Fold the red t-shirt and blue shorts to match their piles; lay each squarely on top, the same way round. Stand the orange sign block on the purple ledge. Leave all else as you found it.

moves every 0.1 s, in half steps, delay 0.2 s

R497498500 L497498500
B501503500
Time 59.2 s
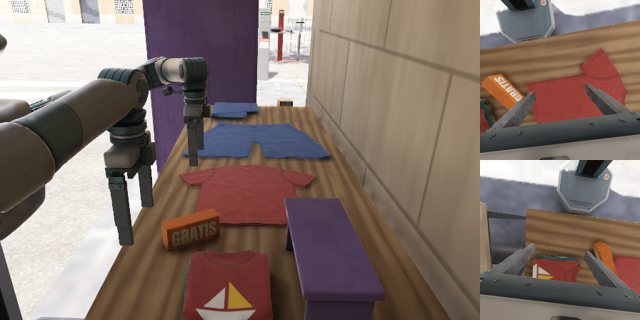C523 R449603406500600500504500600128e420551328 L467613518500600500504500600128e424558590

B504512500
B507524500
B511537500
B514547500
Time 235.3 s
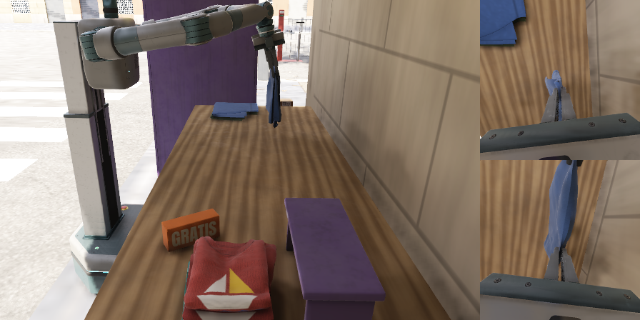C523 R539572659524597500597476499006e460520606 L540572709524597499597476498007e466513777

B492576499
B492575499
B492574500
B493573499
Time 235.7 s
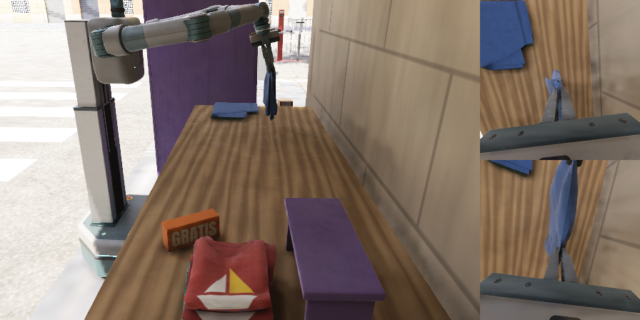C523 R537572690524597500597476498006e458520638 L538572741524597499597476498007e464513808

B493571499
B493568499
B493564500
B493560500
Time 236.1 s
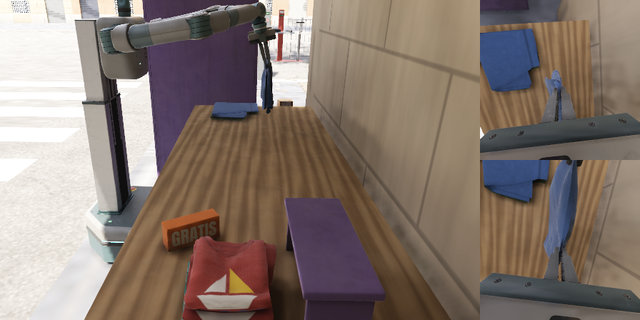C523 R536572720524597500597476498006e456520668 L537573771524597499597476498007e463513838

B493556500
B494551499
B495546499
B496541499
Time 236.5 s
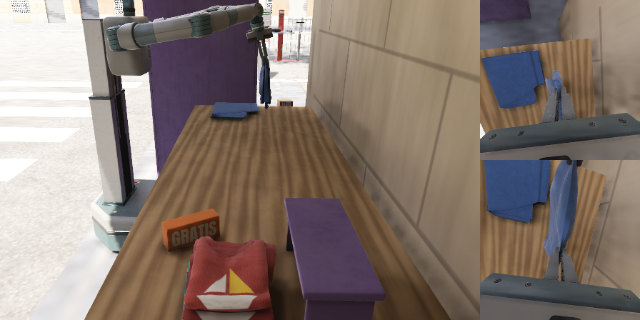C523 R534572743524597499597476498006e455520686 L536573793524597499597476498007e462513856

B497535500
B497528500
B498522500
L496496495 B498515500
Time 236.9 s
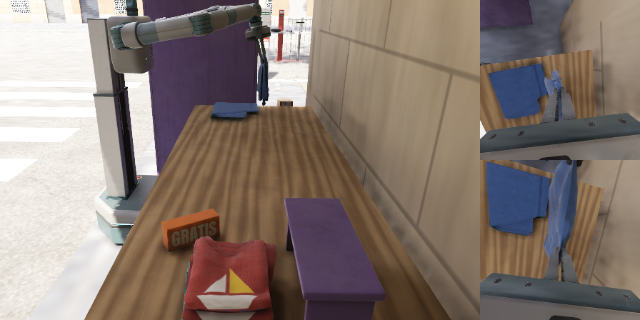C523 R534572761524597499597476498006e454520707 L535572812524597499597476498007e461513877

B499508500
hold
hold
hold
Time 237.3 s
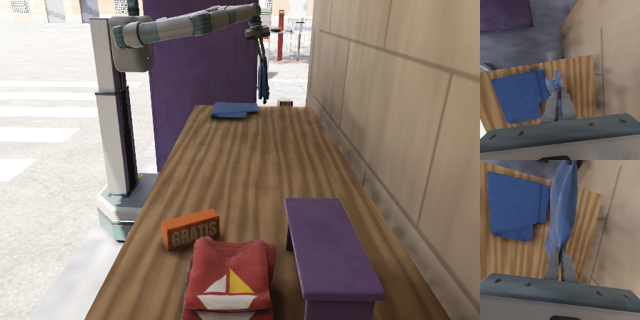C523 R533572767524597499597476498006e453520711 L534572817524597499597476498007e461513881

hold
hold
hold
hold
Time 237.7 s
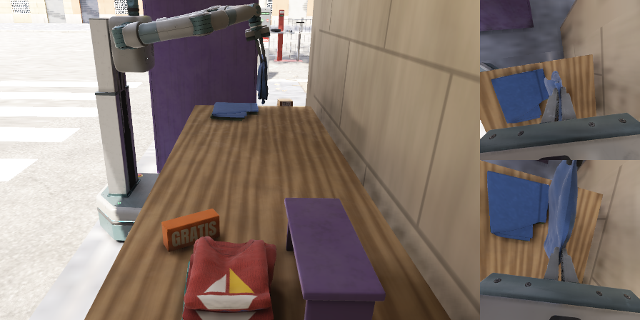C523 R533572766524597500597476498006e453520711 L534573816524597499597476498007e461513881

hold
hold
L497498500
hold
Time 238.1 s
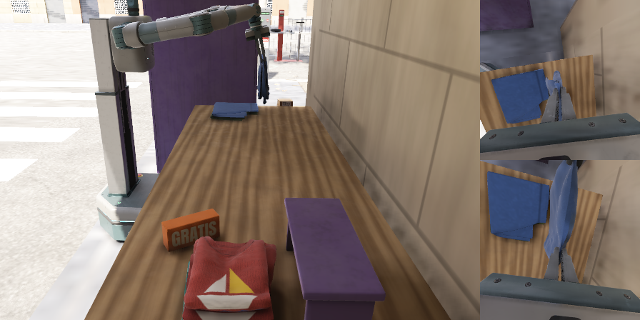C523 R533572766524597500597476498006e453520711 L534572817524597499597476498007e461513881

hold
hold
hold
hold
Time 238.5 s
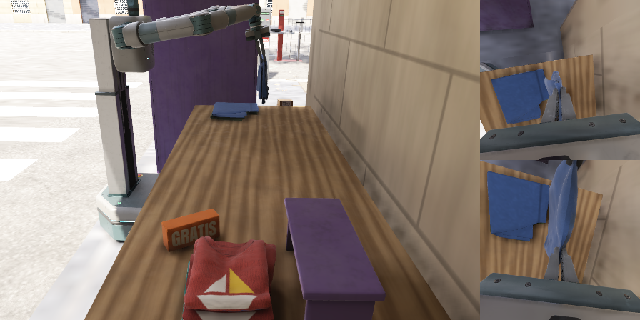C523 R533572766524597500597476498006e453520711 L534573817524597499597476498007e461513881

hold
hold
hold
hold
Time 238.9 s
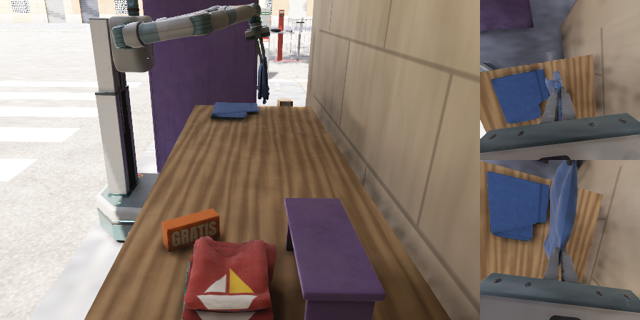C523 R533572766524597500597476498006e453520711 L534573817524597499597476498007e461513881

hold
hold
hold
hold
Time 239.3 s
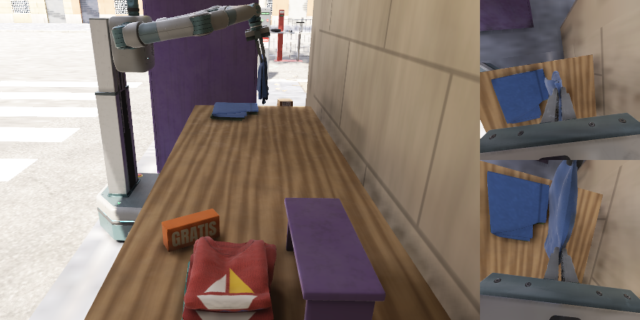C523 R533572766524597500597476498006e453520711 L534573817524597499597476498007e461513881

hold
hold
hold
hold
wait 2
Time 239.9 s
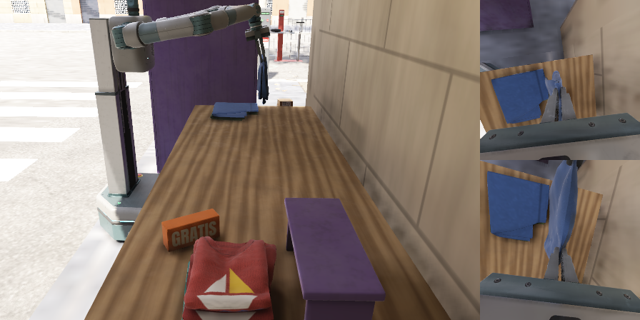C523 R533572766524597500597476498006e453520711 L534573817524597499597476498007e461513881

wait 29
R503498500 L501496502
R510498503499500498500 L508496501500500497500
R519500506499500496500 L516498505
R527502510499498496500 L526502508501498494500
R536506511501498494500 L533506511
R541508512500498493500 L538510512500498493500
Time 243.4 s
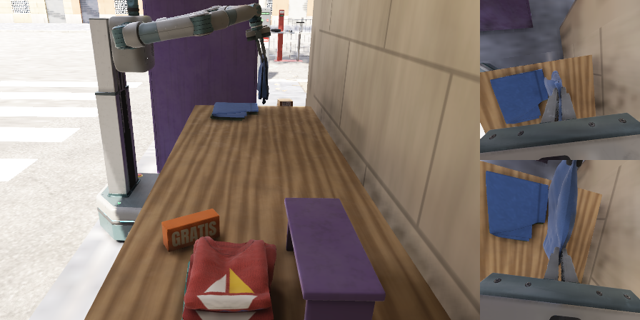C523 R535573767525597499597475498006e454521713 L536573817525597499597475498007e461514880

R544514510500498493500 L540514510500498493500
R543518508498498491500 L540518508498498491500
R541522505498498491500 L538522507500498490500
R538526504500498490500 L536526506
